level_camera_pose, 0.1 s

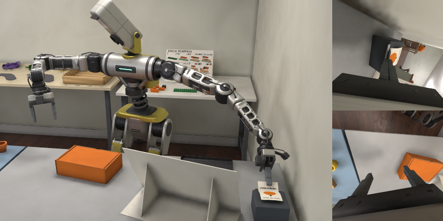R -591 651 1575, 13 96 -23, 98 -9 16, 85. L 399 760 1173, -8 56 -83, -6 -83 -56, 0. Base. Camera 853, 0 36 93, 100 0 0
R352663644513596477598491516085 L600690543492556417494417444000 B500500500

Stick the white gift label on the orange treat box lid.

R353663644513596477598491516085 L600691544492558419494418443000
